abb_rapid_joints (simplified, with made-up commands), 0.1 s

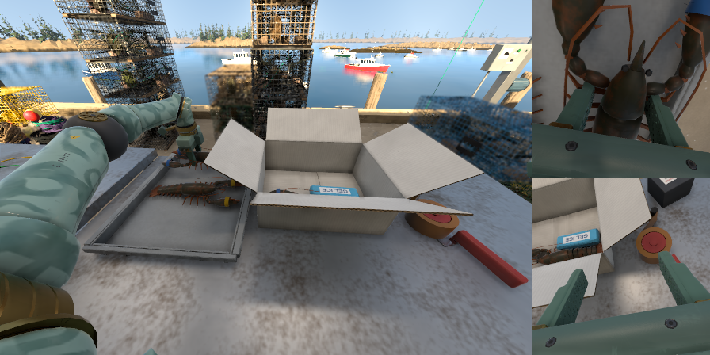R joints 144 61 -97 120 -113 74 19, 573 -199 1080, 68 33 -65, 44 -90 1, 78. L joints 117 54 -115 39 -101 93 71, 616 600 822, 8 4 -100, 89 44 9, 52. Torso joints 161. Base. Head 31 38. Camera 227 44 1204, 68 40 -61, 51 -86 0
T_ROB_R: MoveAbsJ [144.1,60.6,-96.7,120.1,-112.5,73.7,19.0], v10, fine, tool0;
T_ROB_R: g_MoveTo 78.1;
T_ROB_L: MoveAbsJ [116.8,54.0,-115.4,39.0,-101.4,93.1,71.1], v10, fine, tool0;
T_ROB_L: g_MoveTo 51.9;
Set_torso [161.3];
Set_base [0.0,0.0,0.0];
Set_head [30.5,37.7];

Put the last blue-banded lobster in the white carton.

T_ROB_R: MoveAbsJ [144.0,60.8,-96.8,120.2,-112.6,73.7,19.0], v10, fine, tool0;
T_ROB_L: MoveAbsJ [124.8,61.1,-116.4,51.0,-106.6,93.1,76.2], v500, fine, tool0;
T_ROB_L: g_MoveTo 43.9;
